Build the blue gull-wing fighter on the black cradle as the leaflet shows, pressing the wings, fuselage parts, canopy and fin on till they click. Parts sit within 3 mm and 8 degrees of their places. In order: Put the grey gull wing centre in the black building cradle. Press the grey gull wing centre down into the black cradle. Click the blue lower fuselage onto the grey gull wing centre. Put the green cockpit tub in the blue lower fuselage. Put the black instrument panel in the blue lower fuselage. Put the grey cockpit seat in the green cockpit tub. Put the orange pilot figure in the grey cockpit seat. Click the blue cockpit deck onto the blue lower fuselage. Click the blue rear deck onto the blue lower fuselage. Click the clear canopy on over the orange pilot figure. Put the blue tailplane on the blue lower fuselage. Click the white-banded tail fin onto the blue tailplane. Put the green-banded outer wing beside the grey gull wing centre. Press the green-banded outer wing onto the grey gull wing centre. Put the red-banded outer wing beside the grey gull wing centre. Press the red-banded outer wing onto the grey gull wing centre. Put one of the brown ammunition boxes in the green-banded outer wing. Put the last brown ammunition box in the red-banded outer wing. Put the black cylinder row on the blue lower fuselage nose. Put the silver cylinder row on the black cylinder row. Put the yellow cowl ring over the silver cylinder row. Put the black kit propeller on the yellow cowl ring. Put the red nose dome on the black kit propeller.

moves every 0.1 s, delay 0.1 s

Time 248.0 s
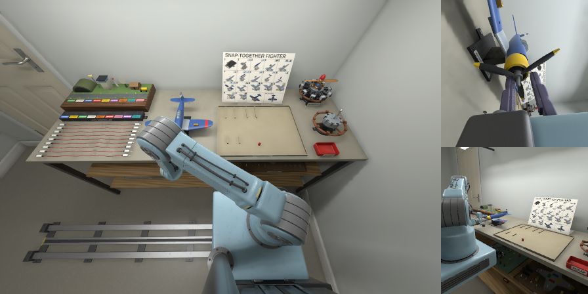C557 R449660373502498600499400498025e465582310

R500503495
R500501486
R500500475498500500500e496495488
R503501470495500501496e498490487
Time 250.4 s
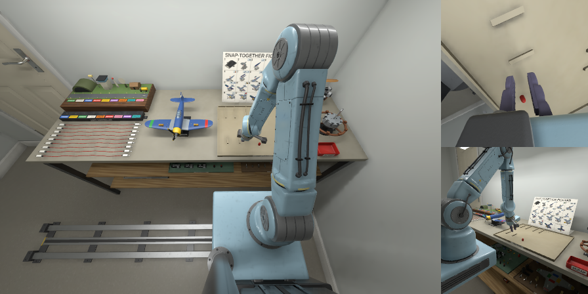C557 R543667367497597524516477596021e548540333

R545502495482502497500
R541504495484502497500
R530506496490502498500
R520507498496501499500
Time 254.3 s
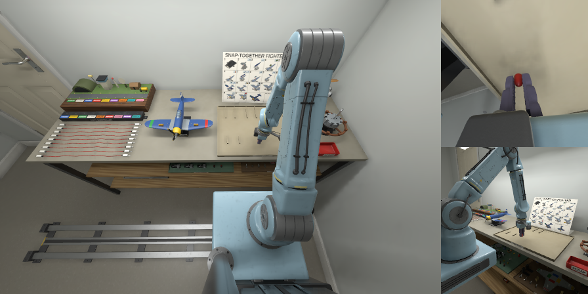C557 R555669366499600510517490598012e553542335

R453497505519499503500
R451497505519498503500e493501501
R452497505518498503500e489504504
R453497504518498503500
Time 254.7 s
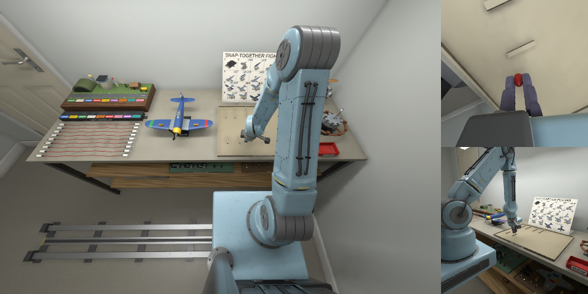C557 R537668368496594533515468593012e548542335

R450497504519498502500
R452497504519499501500
R452496502520499501500
R452496500519499500500e453517503
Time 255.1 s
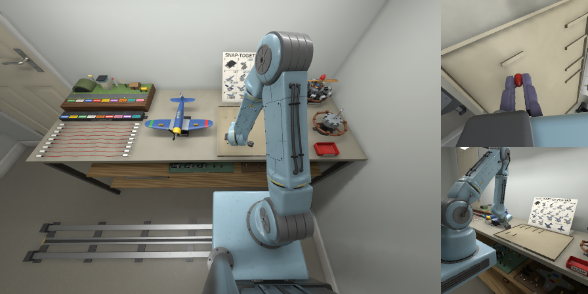C557 R514667370493579561514440579012e532547338

R453496497519499499500e449519499
R452496496520499498500e444520494
R454496494519500498500
R455496491519500498500
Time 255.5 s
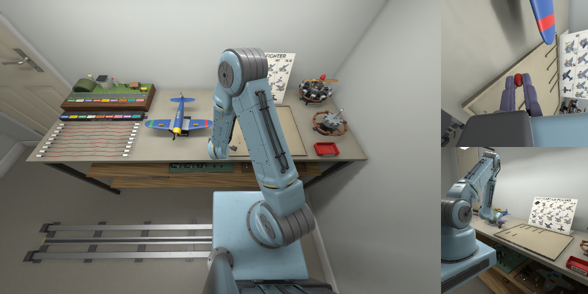C557 R493665369494559581511420559012e508555335

R455495489519501497500
R456495488519501497500
R456495487519501496500e449525470
R456496487519501496500
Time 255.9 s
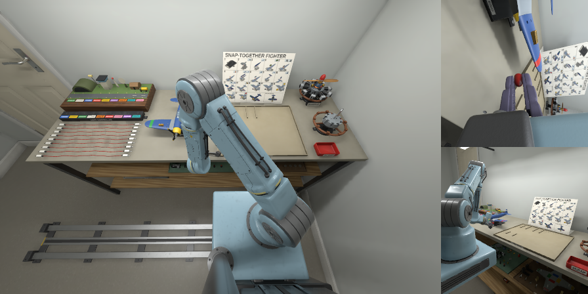C557 R473662364497534594507406534012e484565324

R457496488518502496500
R457495489518502496500
R459495492517502496500
R464496496515502497500e477525478
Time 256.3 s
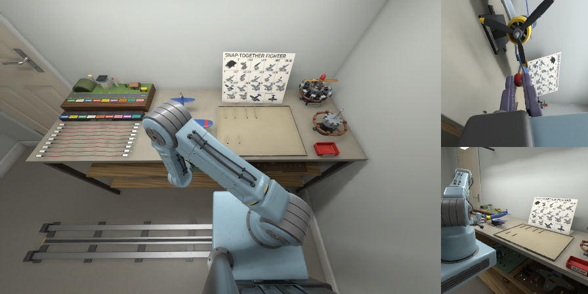C557 R456660360500511599502401511012e467576309

R475497504510501498500e488518492
R486499510
R494499509501500500500
R498500504
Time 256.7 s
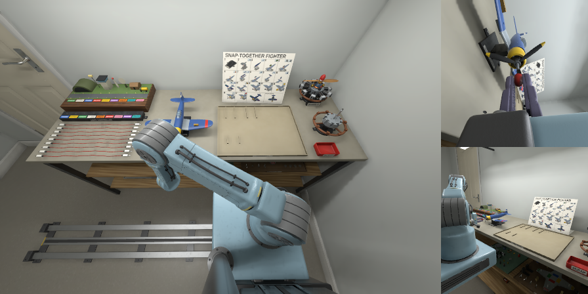C557 R447660362502499600499400499012e464582307

hold
R501500501
hold
hold
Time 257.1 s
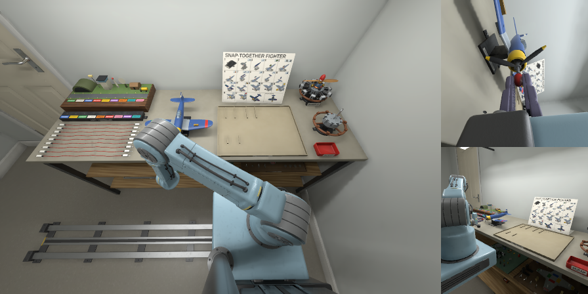C557 R447659363502499600499400499012e464581308

R500501505
R500501511
R500501512
R500500509500499500500
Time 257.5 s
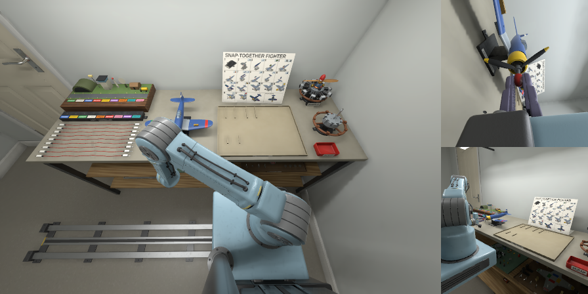C557 R447660366502498600499400499012e465582310

R500500507
hold
hold
hold
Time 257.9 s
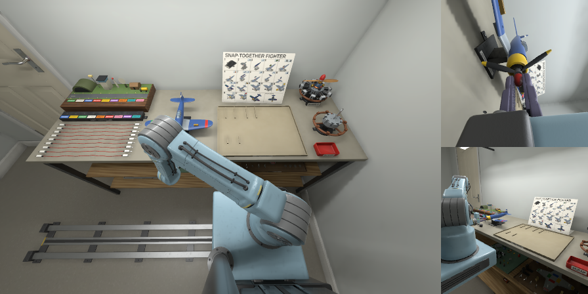C557 R447660368501499600499400499012e465582311

R500500502
R500500505
R500500507
R500500505
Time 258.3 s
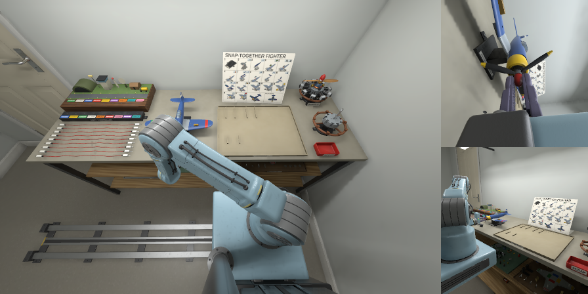C557 R447660370501499600499400499012e466582312

hold
hold
R500500502500500500512
hold
